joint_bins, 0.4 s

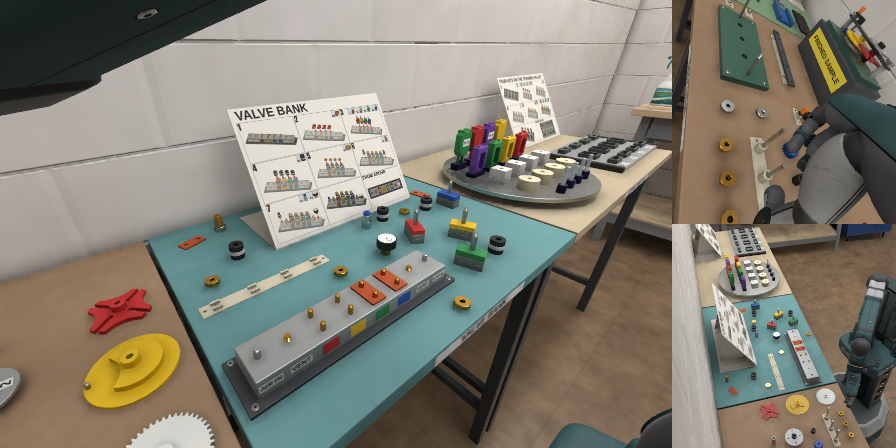R joints -37 3 106 34 3, 466 323 154, -2 3 -100, 83 56 0, 24, tips 16 19 106, 16 74 107, 6 44 73. Torso joints 472. Base. Camera 224 217 360, 51 -72 -47, -82 -57 -2

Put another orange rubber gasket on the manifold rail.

156 155 94 135 119 59 128 128 128 128 128 128 127 128 130 128 128 128 128
